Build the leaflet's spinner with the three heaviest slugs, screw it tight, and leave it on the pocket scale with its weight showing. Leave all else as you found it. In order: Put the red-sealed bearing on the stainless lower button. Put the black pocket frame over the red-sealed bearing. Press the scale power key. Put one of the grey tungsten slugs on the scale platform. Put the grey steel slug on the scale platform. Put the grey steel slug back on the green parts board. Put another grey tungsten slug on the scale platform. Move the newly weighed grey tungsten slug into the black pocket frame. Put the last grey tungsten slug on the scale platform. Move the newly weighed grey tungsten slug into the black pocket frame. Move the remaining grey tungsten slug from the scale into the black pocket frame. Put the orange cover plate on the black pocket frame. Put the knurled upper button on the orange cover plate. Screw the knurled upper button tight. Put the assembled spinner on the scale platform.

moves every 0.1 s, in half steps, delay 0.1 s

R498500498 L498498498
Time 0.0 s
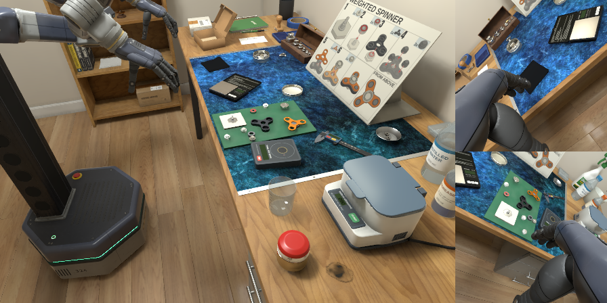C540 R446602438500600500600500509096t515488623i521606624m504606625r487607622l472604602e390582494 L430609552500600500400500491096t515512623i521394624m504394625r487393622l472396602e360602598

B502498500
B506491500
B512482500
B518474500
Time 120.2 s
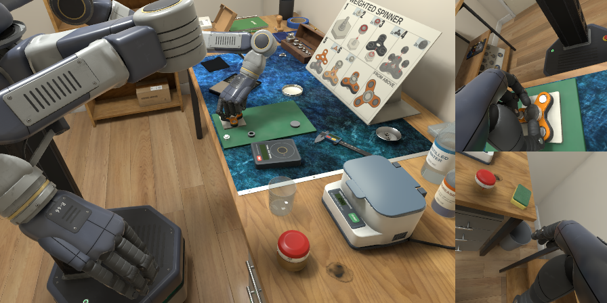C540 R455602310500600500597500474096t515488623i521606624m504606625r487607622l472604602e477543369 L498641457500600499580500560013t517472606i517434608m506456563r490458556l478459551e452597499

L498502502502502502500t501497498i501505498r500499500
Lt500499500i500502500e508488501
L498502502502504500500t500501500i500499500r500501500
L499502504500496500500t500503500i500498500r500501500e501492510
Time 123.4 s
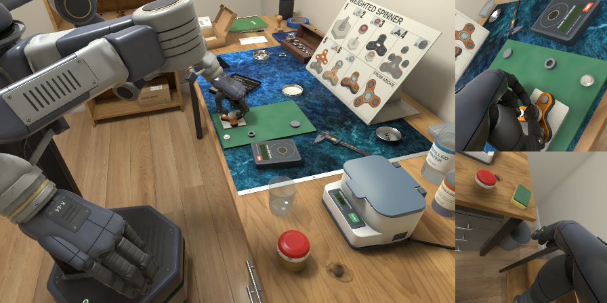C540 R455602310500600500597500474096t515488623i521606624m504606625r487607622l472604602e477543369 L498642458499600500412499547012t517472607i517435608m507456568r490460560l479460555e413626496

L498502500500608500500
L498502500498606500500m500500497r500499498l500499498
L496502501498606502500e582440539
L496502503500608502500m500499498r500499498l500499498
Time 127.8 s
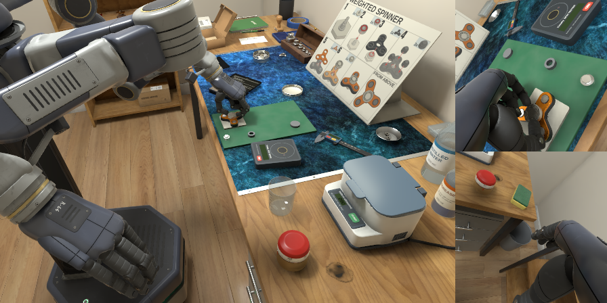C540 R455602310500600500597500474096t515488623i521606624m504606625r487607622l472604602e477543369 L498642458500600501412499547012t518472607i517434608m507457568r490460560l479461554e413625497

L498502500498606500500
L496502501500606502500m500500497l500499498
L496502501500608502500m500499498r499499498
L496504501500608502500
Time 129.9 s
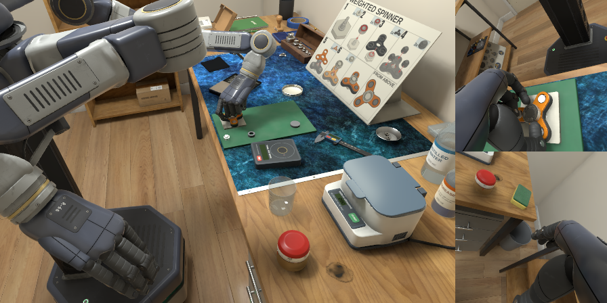C540 R455602310500600500597501474096t515488623i521606624m504606625r487607622l472604602e477543369 L498642458499600500567500574018t517476607i517431607m507455563r490458556l478458551e448601504

L498498502500404498500m500500506r500501504l500501503
L498498502500404500500m500500506r500500505l501502506
L498498500500402500500m500500506r500500504l500501504e420554505
L498500500500402500500r500500504
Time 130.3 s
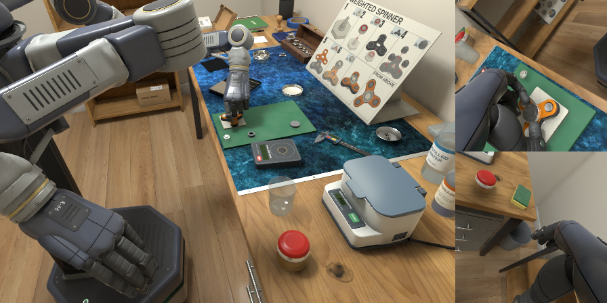C540 R455602310500600500597500474096t515488623i521606624m504606625r487607622l472604602e477543369 L498642458500600500499500600017t517475607i517431607m507455569r490458561l479460556e430614508

L496500501500404500500m500501504r500500502l500500502
L496498501500404500500r500500502
L498498500500404500500
L498500500502404500500r500501501l501500501
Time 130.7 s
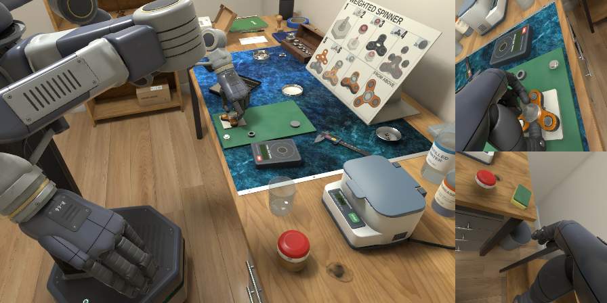C540 R455602310500600500597500474096t515488623i521606624m504606625r487607622l472604602e477543369 L498642458500600500431500573017t517475607i517431607m507457574r490458564l478460558e415624500

L496500501502404500500r500501501
L496500499500402500500l500501501
L498500498502402500500r500501501
L498502498502404502500
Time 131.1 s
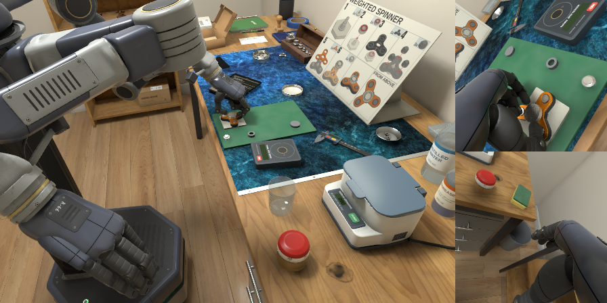C540 R455602310500600500597500474096t515488623i521606624m504606625r487607622l472604602e477543369 L498642458500600499400500506017t517475607i517431607m507457574r490459565l479461559e411628491

L498502500502404502500e557486488
L498500500502402500500
L498500498502410500500t500496500i500504500
L498500498502446502500t500495500i500505500
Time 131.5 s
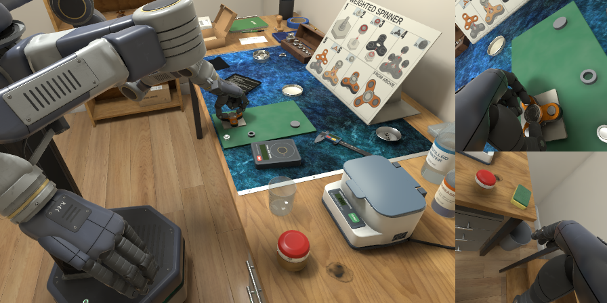C540 R455602310500600500597500474096t515488623i521606624m504606625r487607622l472604602e477543369 L498642458501600499422500438017t517475607i517431607m507457574r490460566l478461560e423624486

Li500505500
L496500503500500502500t499501500i500502500
L496500501500504500500t500499499i500502499m500500499
L498500500500504500500t500497498i501503498m500500497r500500498l501499498
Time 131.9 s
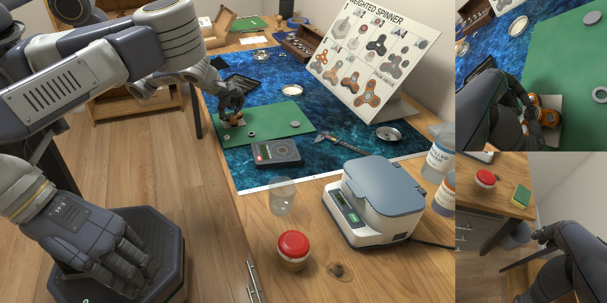C540 R455602310500600500597500474096t515488623i521606624m504606625r487607622l472604602e477543369 L497642458500600500432500427013t517473607i517435608m507457574r490460566l478461560e425624486

L498500500500512500500r500500497
L498500500500548500500t500496498i501505498m500500497r500500497l501500497
L498500502500586502500t501495498i501506498m500500497r500500497l500500498e442518530
L498500502500604502500i501507498m500500497r500500497l500500498
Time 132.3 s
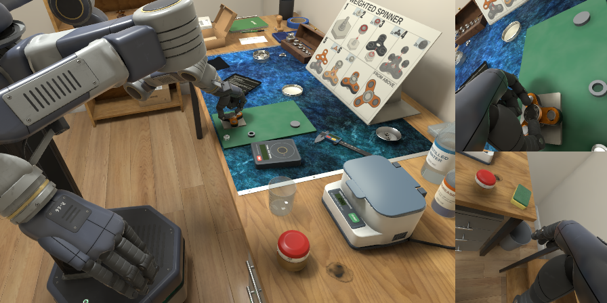C540 R455602310500600500597500474096t515488623i521606624m504606625r487607622l472604602e477543369 L498642458500600500415500447012t517472606i518434607m507457571r490460563l479461557e418626489

L498500500500606500500t500494498m500500497r500500497l501499498
L498500500498606498500
L498502500498606500500m500500497r500499497l500499498
L498502500500606500500e523478551
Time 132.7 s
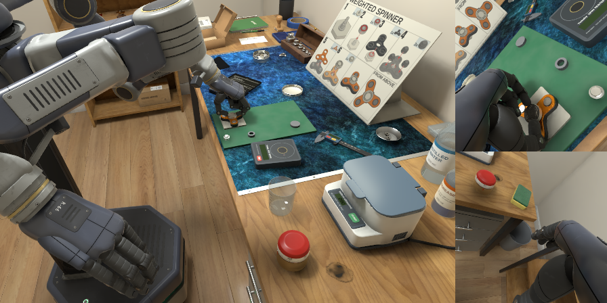C540 R455602310500600500597500474096t515488623i521606624m504606625r487607622l472604602e477543369 L498642458500600500403499525012t517472607i518434608m507457567r490460560l479460554e411627494

L498502500498606500500m500500497r500499498l500500498
L498502500498606502500m500499498r499499498l500499498
L498502500498606502500
L498502500498608502500
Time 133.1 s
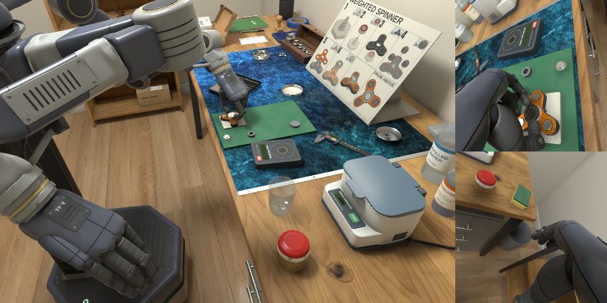C540 R455602310500600500597500474096t515488623i521606624m504606625r487607622l472604602e477543369 L498642458500600501451499587012t517472607i518434608m507456564r490459557l478459552e423618506

L496502501500608500500m500499499r500498499
L496502503500606500500
L496502503500598502500
L498500502500562502500
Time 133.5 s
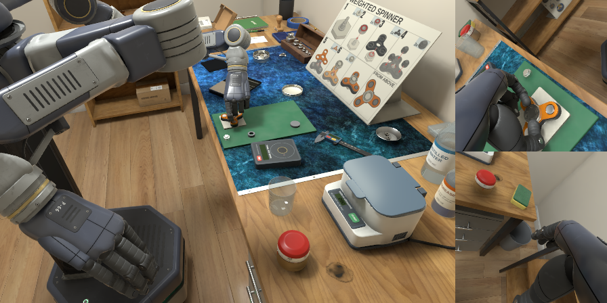C540 R455602310500600500597500474096t515488623i521606624m504606625r487607622l472604602e477543369 L498642458501600500529500596013t517472607i518434608m507455563r490457556l478458551e442605507

L498500502500522502500
hold
hold
Lt501496498i501506498
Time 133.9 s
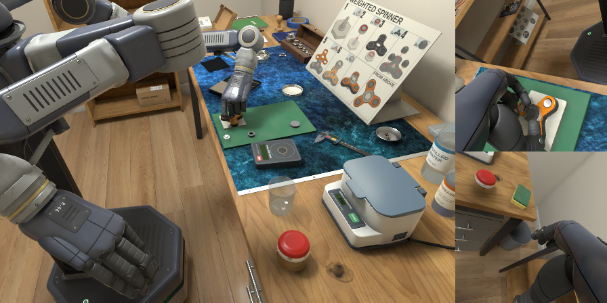C540 R455602310500600500597500474096t515488623i521606624m504606625r487607622l472604602e477543369 L498642457500600499546500589013t517472607i518434608m507455563r490457556l478458551e444603506

L498502502502502502500t500499499i500502499
L498502502500504500500t500501500i500499500
L496500503500498500500t500503500i500498500
L496500503502462500500i500497501
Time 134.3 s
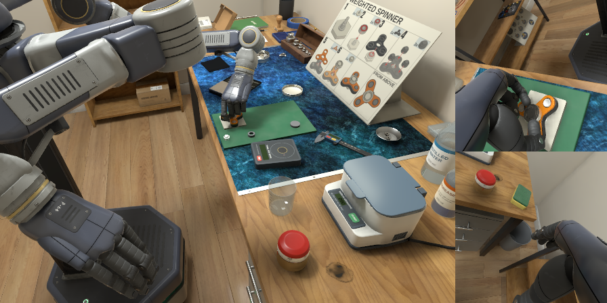C540 R455602310500600500597500474096t515488623i521606624m504606625r487607622l472604602e477543369 L498642458500600500546500589015t517473606i517433608m507455563r490457556l478458551e444603506

L498500502502424500500i500498500e442542520
L498500502500408500500m500500501r500501501l500500501
L496498503498406500500
L498498500500406500500r500500501
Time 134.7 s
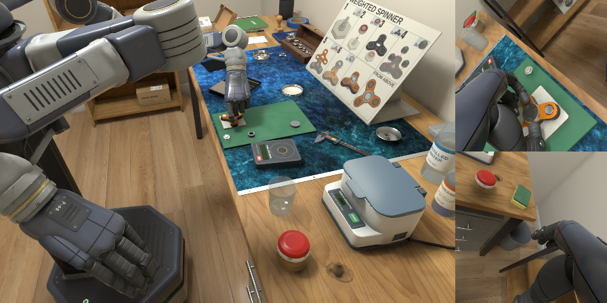C540 R455602310500600500597500474096t515488623i521606624m504606625r487607622l472604602e477543369 L498642458500600500484500599017t517475607i517431608m507455564r490458557l478458552e429614508

L498498500500406500500
L498498500500406498500m500501501
L498498500500406498500m500501505r500500503l501502503
L496500499500406500500m500501507r500502506l500501503
